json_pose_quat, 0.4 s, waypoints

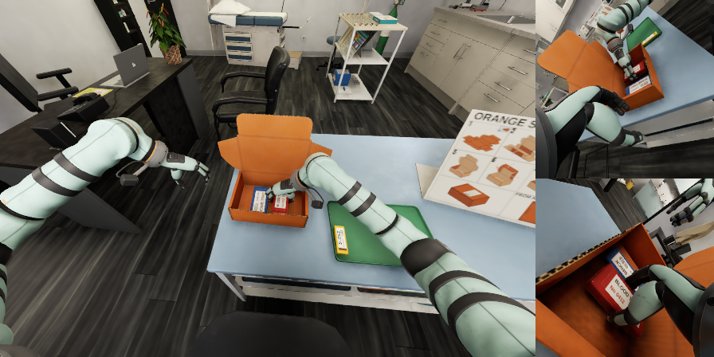R 509 -4 27, 14 -1 -99, 4 100 0, 47, tips 13 10 105, 18 69 106, 3 69 105. L 475 249 141, 0 0 -100, -39 92 0, 42, tips 13 -12 105, 18 -66 105, 4 -67 105. Base. Head 4 40. Camera 168 8 541, 64 6 -76, 8 -100 -1
{"right": {"position": [0.509, -0.004, 0.027], "rotation": [0.068, 0.021, 0.997, -0.004], "gripper": 0.047, "thumb": [0.013, 0.010, 0.105], "index": [0.018, 0.069, 0.106], "middle": [0.003, 0.069, 0.105]}, "left": {"position": [0.475, 0.249, 0.141], "rotation": [0.001, -0.201, 0.980, 0.001], "gripper": 0.042, "thumb": [0.013, -0.012, 0.105], "index": [0.018, -0.066, 0.105], "middle": [0.004, -0.067, 0.105]}, "base": [0.000, 0.000, 0.000], "head": [0.078, 0.691]}

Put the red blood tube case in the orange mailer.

{"right": {"position": [0.509, -0.005, 0.015], "rotation": [0.069, 0.022, 0.997, -0.004], "gripper": 0.032, "thumb": [0.013, 0.028, 0.102], "index": [0.017, 0.058, 0.104], "middle": [0.003, 0.059, 0.103]}, "left": {"position": [0.475, 0.248, 0.141], "thumb": [0.013, -0.012, 0.104], "middle": [0.003, -0.067, 0.105]}, "head": [0.077, 0.691]}
